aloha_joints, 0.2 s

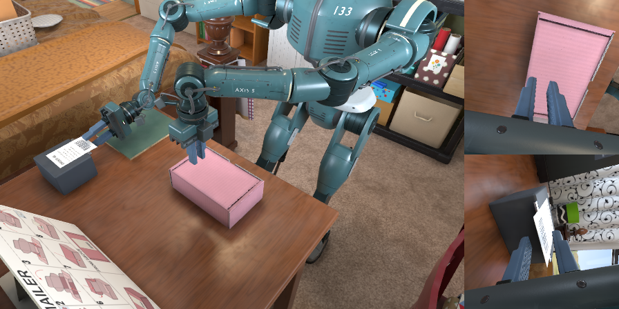R joints 78 48 -120 72 -45 -35 59, 689 -363 76, 98 3 -17, 17 1 98, 30. L joints 88 -5 -82 41 83 -94 -43, 580 -19 157, -1 0 -100, -100 -2 1, 16. Torso joints 379. Base. Camera 969 447 724, -54 -49 -68, -67 74 0
[1.538, -0.090, -1.429, 0.711, 1.445, -1.642, -0.759, 0.15, 1.367, 0.839, -2.094, 1.256, -0.783, -0.616, 1.030, 0.27, 0.379, 0.000, 0.000, 0.000]

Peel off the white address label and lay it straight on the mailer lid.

[1.538, -0.091, -1.429, 0.711, 1.445, -1.642, -0.759, 0.15, 1.367, 0.839, -2.094, 1.256, -0.784, -0.616, 1.030, 0.23, 0.379, 0.000, 0.000, 0.000]
